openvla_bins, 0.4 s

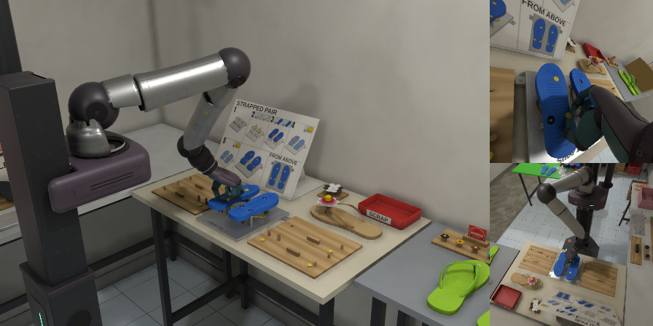R -50 126 1645, 3 92 39, 100 -5 5, 3, tips 18 32 106, 19 55 107, 7 44 65, -10 42 58, -22 41 53. Base. Camera 800, -3 -92 -38

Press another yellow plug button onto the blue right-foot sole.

129 125 127 128 128 128 0 128 128 128 128 128 128 128 128 128 128 128 128 128 128 128 128 128 128
